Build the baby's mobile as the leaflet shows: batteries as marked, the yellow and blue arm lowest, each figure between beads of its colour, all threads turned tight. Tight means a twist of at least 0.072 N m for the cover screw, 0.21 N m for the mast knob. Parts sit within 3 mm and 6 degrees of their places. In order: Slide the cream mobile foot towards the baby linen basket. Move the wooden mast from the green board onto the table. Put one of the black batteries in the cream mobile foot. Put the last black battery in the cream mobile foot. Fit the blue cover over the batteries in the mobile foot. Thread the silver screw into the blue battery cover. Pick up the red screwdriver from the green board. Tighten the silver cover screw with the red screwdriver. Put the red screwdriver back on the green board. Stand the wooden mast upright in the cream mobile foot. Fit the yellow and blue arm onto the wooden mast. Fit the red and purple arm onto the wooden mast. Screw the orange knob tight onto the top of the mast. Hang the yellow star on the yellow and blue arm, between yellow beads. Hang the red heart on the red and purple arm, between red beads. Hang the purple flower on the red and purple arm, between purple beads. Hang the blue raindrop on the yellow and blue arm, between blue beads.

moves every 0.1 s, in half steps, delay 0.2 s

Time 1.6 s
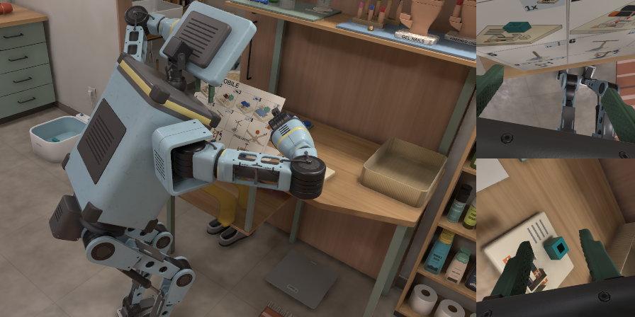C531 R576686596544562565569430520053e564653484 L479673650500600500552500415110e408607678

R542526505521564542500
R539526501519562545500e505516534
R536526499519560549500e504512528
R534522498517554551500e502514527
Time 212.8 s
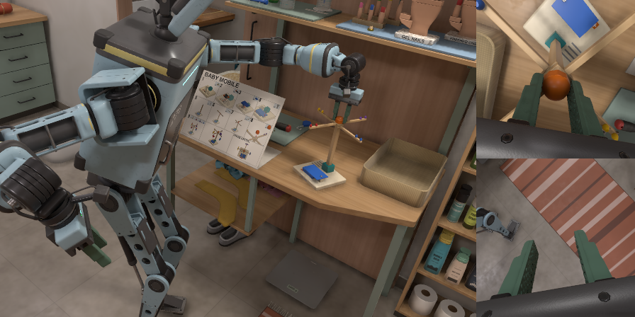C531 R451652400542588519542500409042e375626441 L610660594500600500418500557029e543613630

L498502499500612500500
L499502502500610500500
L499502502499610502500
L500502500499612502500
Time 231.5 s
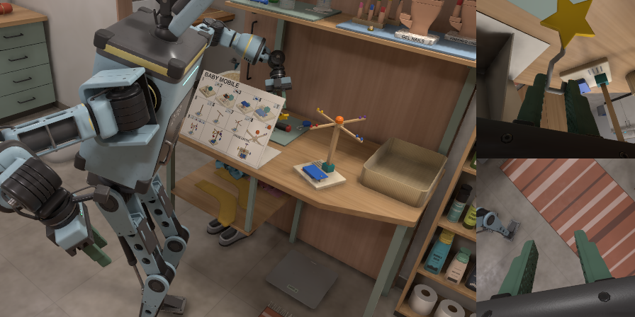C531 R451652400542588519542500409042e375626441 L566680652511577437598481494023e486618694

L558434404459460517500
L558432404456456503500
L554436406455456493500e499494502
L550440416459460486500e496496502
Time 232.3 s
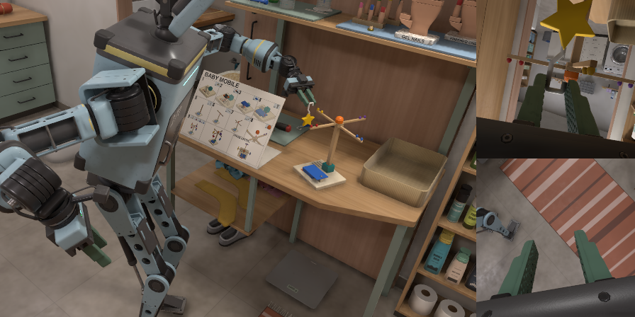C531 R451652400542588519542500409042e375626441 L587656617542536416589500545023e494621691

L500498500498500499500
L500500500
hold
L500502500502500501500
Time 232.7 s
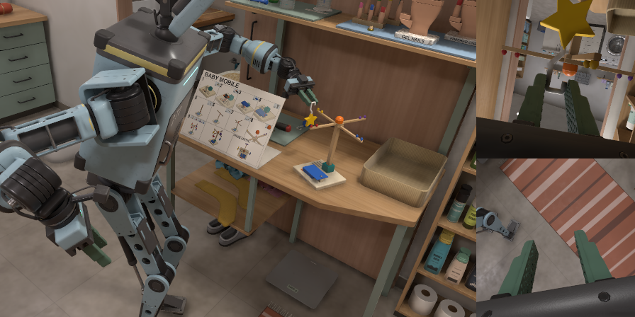C531 R451652400542588519542500409042e375626441 L588655616545532417588500547023e494621691

L507506497503500502500
L513508494506500502500
L522510495506502502500
L524510499503502502500
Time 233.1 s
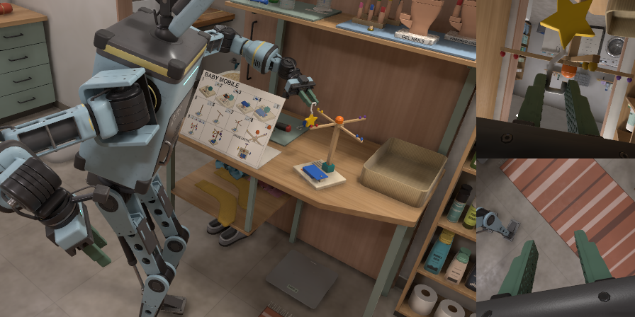C531 R451652400542588519542500409042e375626441 L589656616545534417588500547023e494621691

L525508506
L520504510
L514506511
L509510508
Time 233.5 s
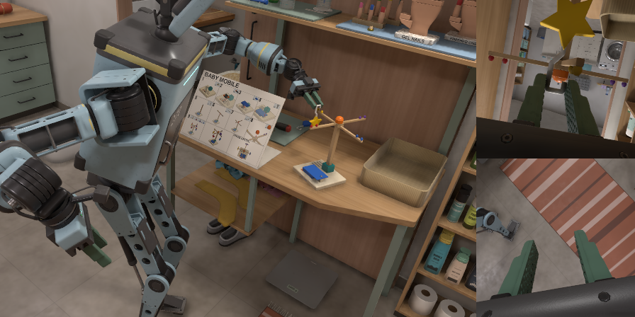C531 R451652400542588519542500409042e375626441 L594658616543536417589499546023e499623688

L507514507
L505516508
L503516507
L501516506
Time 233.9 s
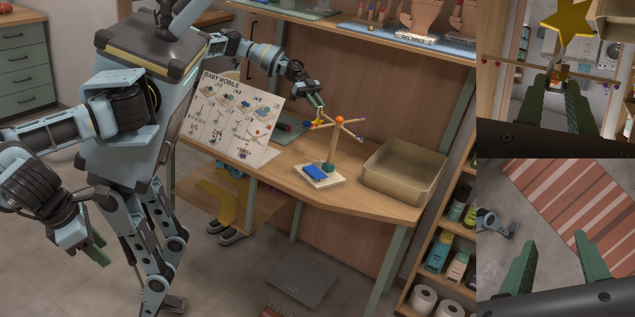C531 R451652400542588519542500409042e375626441 L596660618543536417589499546023e500624688

L499514502
L500510500
hold
L500502500502500501513
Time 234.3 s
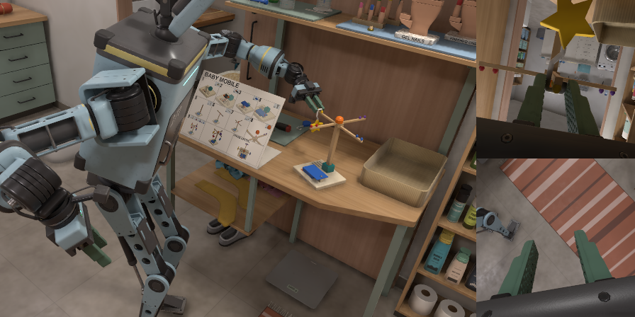C531 R451652400542588519542500409042e375626441 L596663619544536417589499546023e501625687

hold
L500500500500500500500
hold
hold
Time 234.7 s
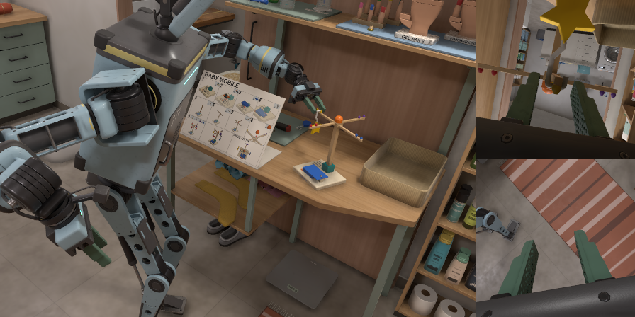C531 R451652400542588519542500409042e375626441 L596664619543537418589499546036e501625687

hold
L497498505
L493498512
L487494525498498499500
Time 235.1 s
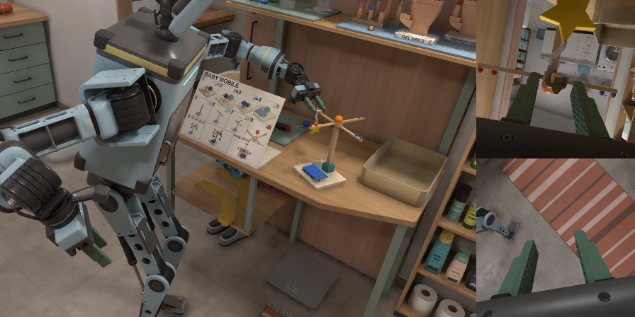C531 R451652400542588519542500409042e375626441 L596664619543537418589499546036e501625687

L481492533
L476490542497500501500
L473492551496498502500
L470500564499496513500
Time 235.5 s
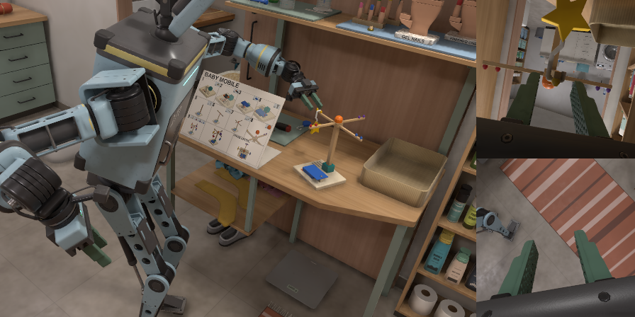C531 R451652400542588519542500409042e375626441 L592662626544535418588500547036e496623690

L467514571500492526500
L468532577503486544500
L466550580504480561500
L465558582506476570500
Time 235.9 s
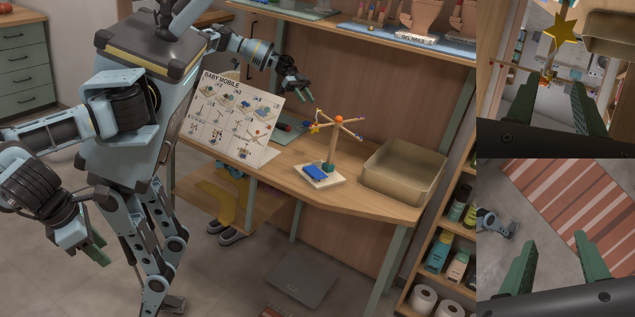C531 R451652400543588519542500409042e375626441 L585665641542544420583516553036e489620693

L462560583506472573500
L458558582507468571500
L453556582511464569500
L448552583514460568500
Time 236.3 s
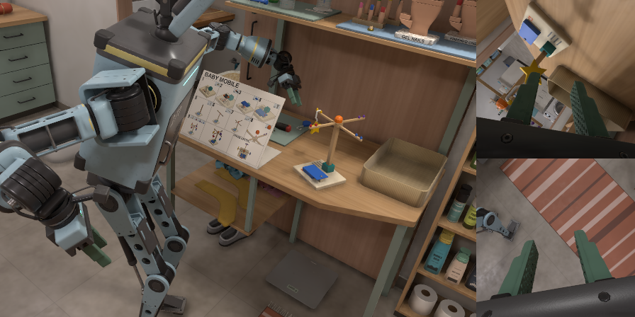C531 R451652400542588519542500409042e375626441 L577678659528566430553550568036e488620693

L443548583516458564500
L439546582518456561500
L436544580521454560500
L434542579523452557500
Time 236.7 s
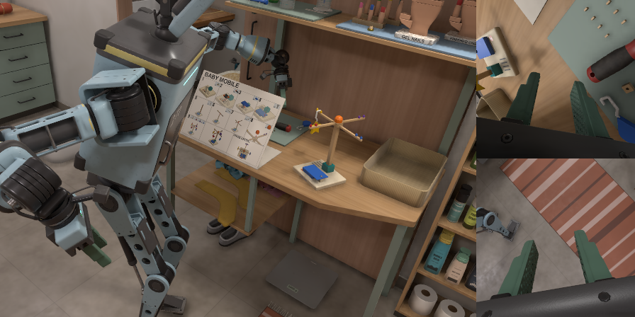C531 R451652400542588519542500409042e375626441 L565688677511583445502555584036e487620694

L432538578525450554500
L427532579528446549500
L422524576530444542500
L418516571532446532500
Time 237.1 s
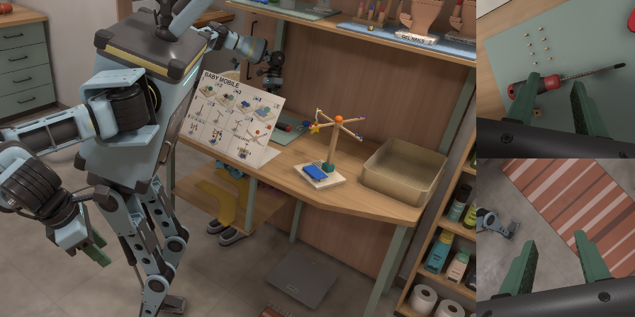C531 R451652400542588519542500409042e375626441 L553696692494592460458534584036e486620694

L419506565532450520500
L437500548527460510500
L458496530518474505500e457484508
L480498513509488501500e476496504
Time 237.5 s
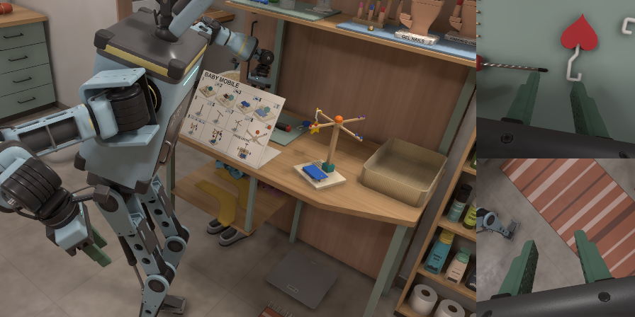C531 R451652400543588519542500409042e375626441 L534699708487597480422503562036e474614697

hold
hold
hold
L500510500496500502500
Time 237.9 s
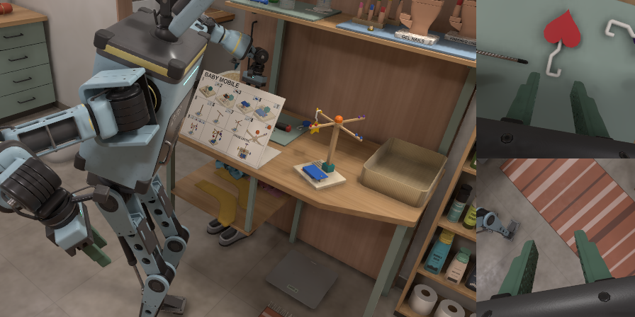C531 R451652400542588519542500409042e375626441 L531699709488598483418500558036e471614697

L500524500491500506500
L500538500487502509500
L501548503487502509500
L501550503490502508500
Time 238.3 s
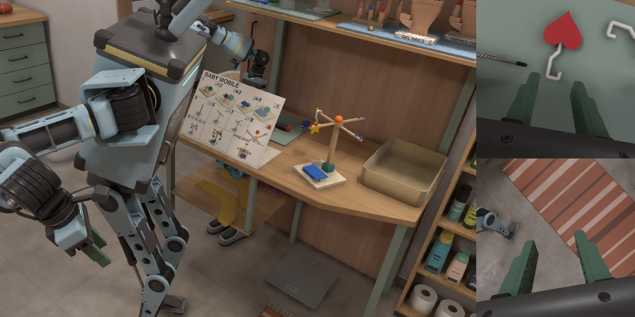C531 R451652400542588519542500409042e375626441 L531703709484596478419500558036e476616697

L500548500492502505500
L498540499496500502500
L498532499
L500522500
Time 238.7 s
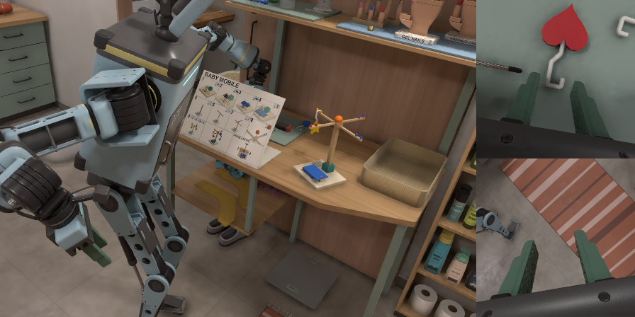C531 R451652400542588519542500409042e375626441 L531713710480594472419500559036e484622694

L502516501
hold
L500502500
hold
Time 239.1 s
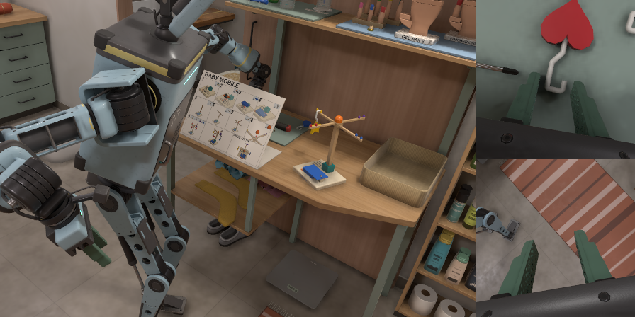C531 R451652400542588519542500409042e375626441 L532717710480594472419500559036e486623694

hold
L500500500500500500492
hold
L500500500500500500492
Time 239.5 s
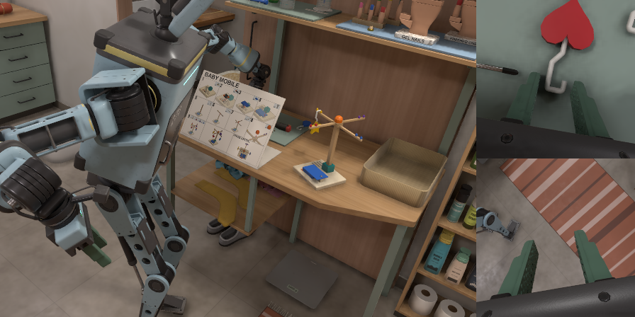C531 R451652400542588519542500409042e375626441 L531717710480594472419500559035e486623694

hold
L500500500500500500492
hold
L500500500500500500492
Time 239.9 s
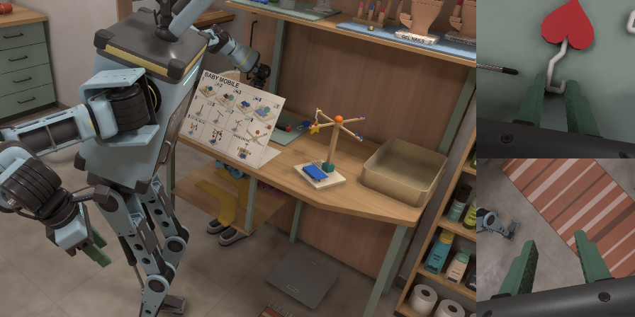C531 R451652400542588519542500409042e375626441 L531717710480594472419500559023e486623694

L500494500
L500484500
L501466498
L506452494498502499500
L524448484495504492500
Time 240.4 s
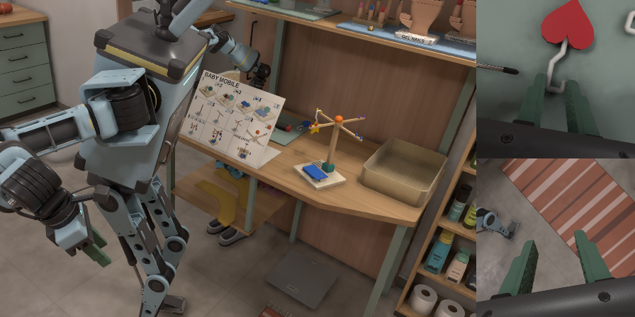C531 R451652400542588519542500409042e375626441 L531715710480594472419500559023e485623694

L544452471495506485500
L571462455493510477500
L592472444490514470500
L604478440490516468500
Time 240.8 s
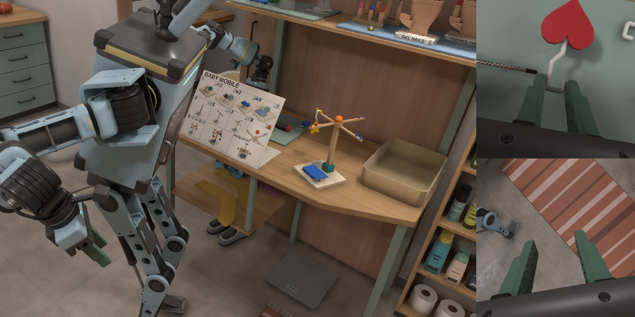C531 R451652400542588519542500409042e375626441 L538704705486595471422508562023e482619695

L608480441492514464500
L609480443493512462500
L608478445495512464500e537504486
L610476446497512463500
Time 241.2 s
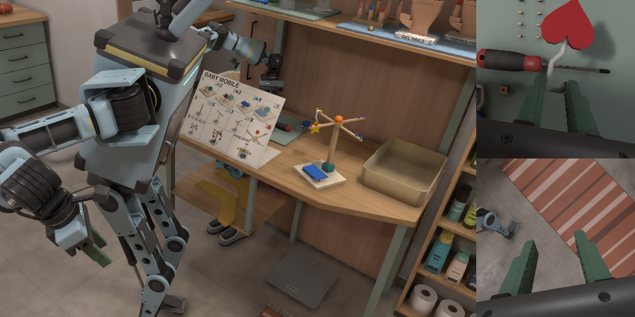C531 R451652400542588519542500409042e375626441 L558700694503594465432528568023e487620694

L611474447499510464500
L607476447501510465500
L607472447503508464500
L606470444505508465500
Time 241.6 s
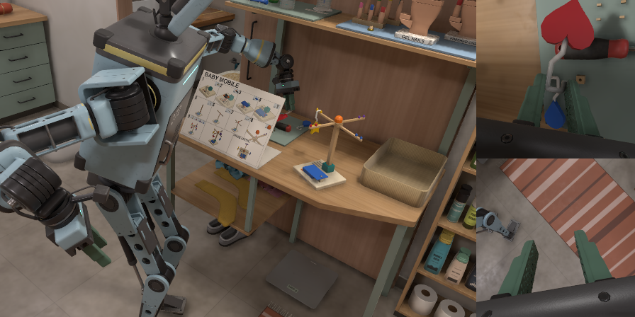C531 R451652400542588519542500409042e375626441 L584694680527588461450548573023e498623689

L603470445505508465500
L603468442507508467500
L601466441510506469500e551502464
L596464438511506471500
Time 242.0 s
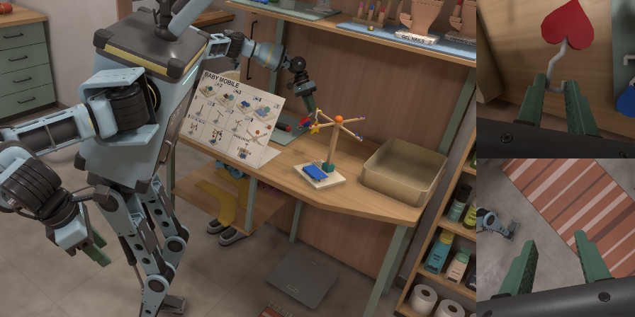C531 R451652400542588519542500409042e375626441 L607687668547580462469556577023e508625682

L593462435511504471500
L588460432509502475500
L582458426508500479500
L578454421506498483500
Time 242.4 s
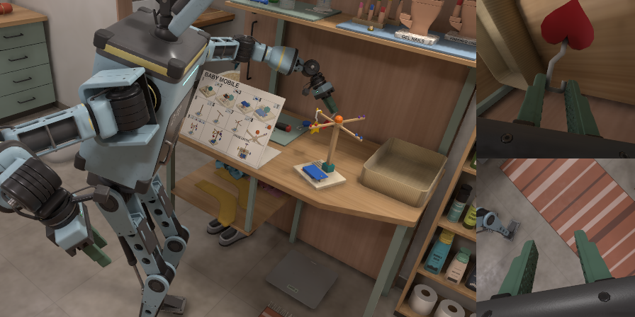C531 R451652400542588519542500409042e375626441 L628679654562571465484555582023e520626673

L571454417503494488500
L564454413499492490500
L558452411496492491500
L550452409494490494500
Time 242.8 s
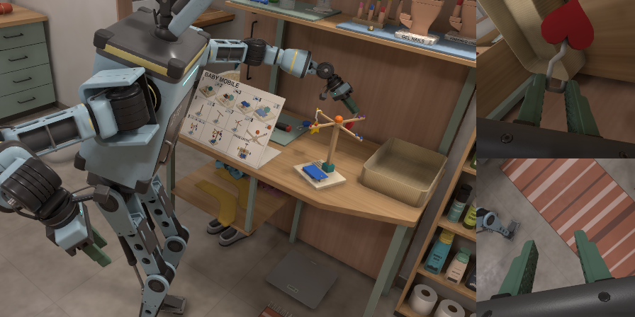C531 R451652400542588519542500409042e375626441 L642671639569565468488553584023e528624663

L544450405495488497500
L537452400495490497500
L529452398496492495500
L520454397500492496500
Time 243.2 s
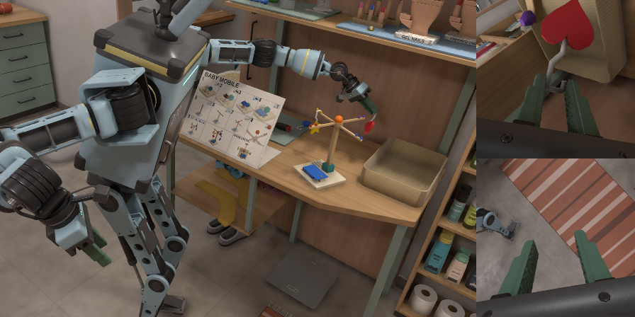C531 R451652400542588519542500409042e375626441 L654659616575560472484557581023e539618645

L511456396503494495500
L499460393508496495500e514456440
L487464393512496496500
L475468397515494495500
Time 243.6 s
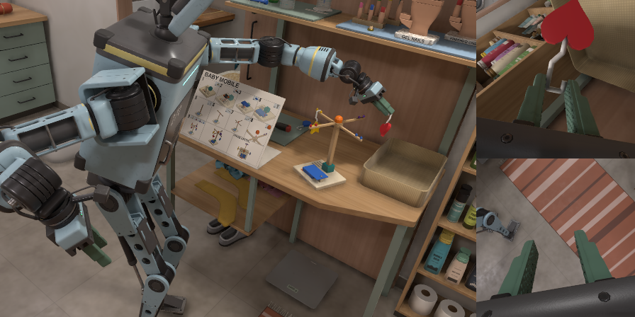C531 R451652400542588519542500409042e375626441 L658650597578558475483558580023e542613634

L462478398515494498500
L448484406515492498500
L434492414514488500500
L420504424512484500500
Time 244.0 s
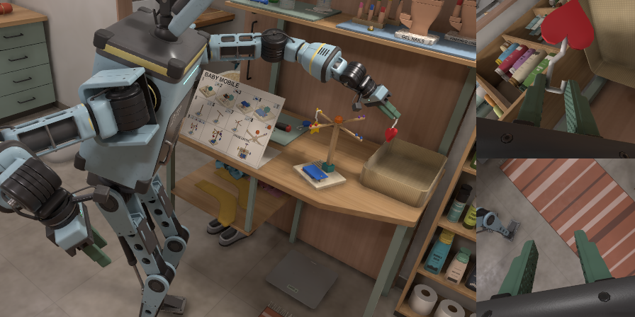C531 R451652400542588519542500409042e375626441 L652644574580558484481549585023e543603623

L411512435513484501500
L403518451515484502500
L396522463515484502500e494470472
L393526482519484500500e492470476
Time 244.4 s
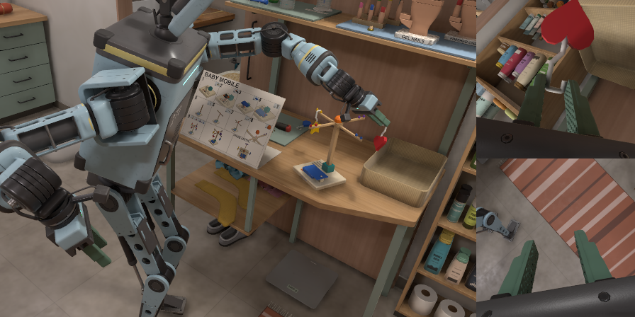C531 R451652400542588519542500409042e375626441 L636644557581558498473540588023e542596616

L390528499524486499500e492476479
L389526518528486496500e492478479
L394528533533486492500
L404524548538486488500
